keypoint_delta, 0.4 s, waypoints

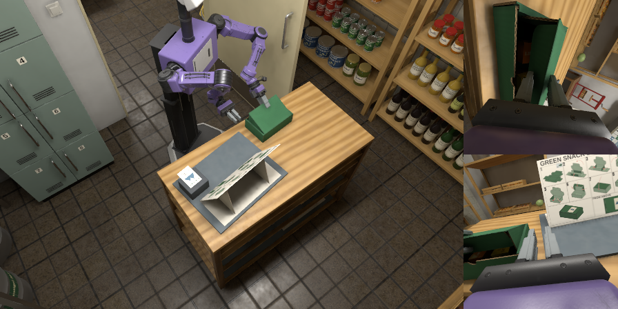R 1 1605 1241, 64 8 -77, -77 0 -64, 19. L 168 1606 1339, 48 67 -56, 44 -74 -51, 31. Base. Camera 2583, -2 85 53, 100 2 0

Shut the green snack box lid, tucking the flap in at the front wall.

R501500500500502500500502500 L514476492474551528454537552 B500500500
